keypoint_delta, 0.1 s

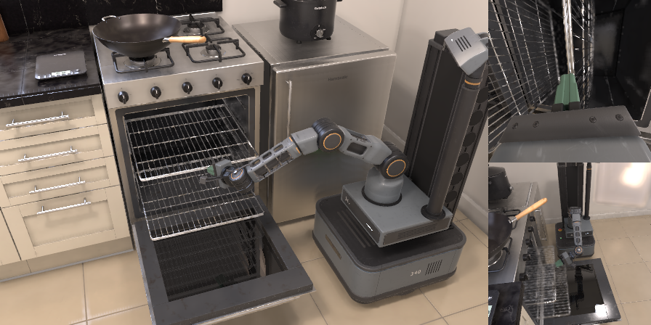R -128 1040 1444, -60 28 75, -18 -96 22, 0. Camera 1584, 0 57 82, 100 1 0

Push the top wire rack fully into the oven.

R490499531500500499500500499
